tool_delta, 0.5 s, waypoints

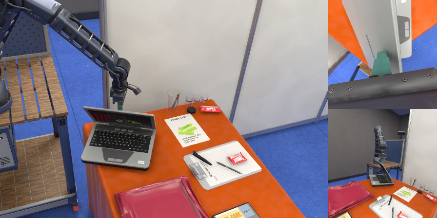R -130 1098 1337, 0 100 1, -11 1 -99, 0. Camera 2087, 4 63 78, 100 -7 0

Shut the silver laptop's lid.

R500579585499500500500
